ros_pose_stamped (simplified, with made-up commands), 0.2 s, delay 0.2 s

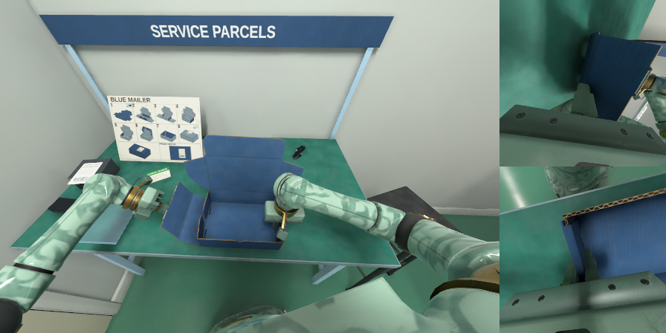R 352 -180 34, 1 5 -100, 29 96 5, 9. L 460 135 79, -24 -74 -63, -19 -60 78, 0. Base. Head -15 46. Camera 139 -21 586, 67 -18 -72, -26 -96 0
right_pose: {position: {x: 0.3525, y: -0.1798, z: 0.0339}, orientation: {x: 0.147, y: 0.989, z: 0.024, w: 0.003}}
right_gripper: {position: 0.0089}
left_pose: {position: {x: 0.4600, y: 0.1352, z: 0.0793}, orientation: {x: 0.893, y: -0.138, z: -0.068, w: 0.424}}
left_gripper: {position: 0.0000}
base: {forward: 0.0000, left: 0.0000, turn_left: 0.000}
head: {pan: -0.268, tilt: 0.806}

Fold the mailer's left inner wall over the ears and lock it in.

right_pose: {position: {x: 0.3537, y: -0.1760, z: 0.0333}, orientation: {x: 0.147, y: 0.989, z: 0.000, w: 0.001}}
right_gripper: {position: 0.0003}
left_pose: {position: {x: 0.4458, y: 0.0867, z: 0.1132}, orientation: {x: 0.894, y: -0.139, z: -0.069, w: 0.421}}
left_gripper: {position: 0.0170}
base: {forward: 0.0000, left: 0.0001, turn_left: 0.000}
